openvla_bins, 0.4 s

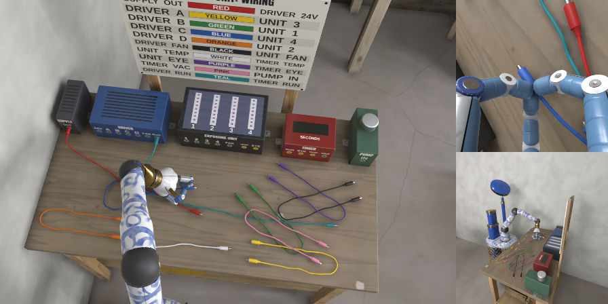R -139 118 1528, 55 24 80, -81 39 44, 3, tips 0 -8 130, 11 5 132, -8 3 132. Base. Camera 1478, 0 -42 -91

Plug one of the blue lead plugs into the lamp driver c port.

128 127 125 128 128 128 0 128 128 128 128 128 128 129 128 127 128 128 128
